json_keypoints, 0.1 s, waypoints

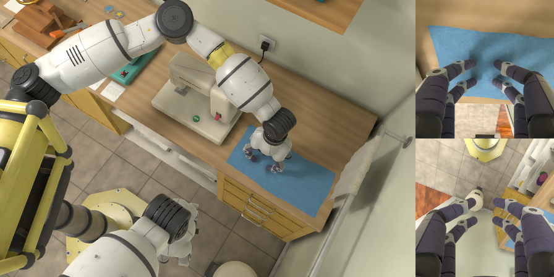R 570 -23 1065, 0 0 -100, 0 100 0, 44, tips 29 -35 234, 29 35 234, -29 35 234, -29 -35 234. L 836 367 825, 0 0 -100, 92 -39 0, 45, tips 29 35 235, 29 -35 234, -29 -36 235, -29 35 235. Camera 694 -113 2112, -8 38 -92, 99 16 -2
{"right": {"points": [570.1, -23.1, 1184.6, 570.2, -55.1, 1064.6, 570.2, 9.1, 1064.7], "thumb": [29.5, -35.1, 234.5], "index": [29.5, 34.7, 234.1], "middle": [-29.5, 34.7, 234.1], "ring": [-29.5, -34.7, 234.1]}, "left": {"points": [836.2, 367.0, 944.5, 866.1, 354.4, 824.5, 806.4, 379.5, 824.5], "thumb": [29.5, 35.4, 234.6], "index": [29.5, -35.0, 234.4], "middle": [-29.5, -35.7, 234.5], "ring": [-29.5, 35.0, 234.6]}}

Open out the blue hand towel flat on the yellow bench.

{"right": {"points": [570.3, -22.8, 1183.8, 570.3, -55.0, 1063.8, 570.3, 9.5, 1063.8], "thumb": [29.5, -35.3, 233.8], "index": [29.5, 35.1, 234.2], "middle": [-29.5, 35.1, 234.2], "ring": [-29.5, -35.1, 234.2]}, "left": {"points": [835.8, 367.5, 940.5, 866.1, 354.4, 820.5, 804.8, 379.9, 820.6], "thumb": [29.5, 35.8, 234.5], "index": [29.5, -36.7, 235.2], "middle": [-29.5, -37.9, 235.3], "ring": [-29.5, 35.7, 234.3]}}
